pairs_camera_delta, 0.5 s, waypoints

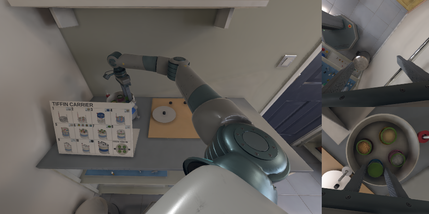R -231 -69 759, 5 72 69, -62 -52 59, 55. L -497 445 -100, 0 75 66, -71 46 -53, 128. Base. Head -45 41. Camera 1462, 0 -75 -66

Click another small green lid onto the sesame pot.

R: position x=+4 y=-37 z=-33 rotation rx=+0.1 ry=-0.1 rz=+0.1 | L: position x=+0 y=+0 z=+0 rotation rx=+0.0 ry=+0.0 rz=+0.1 | base forward=+0 left=+0 turn_left=+0.0
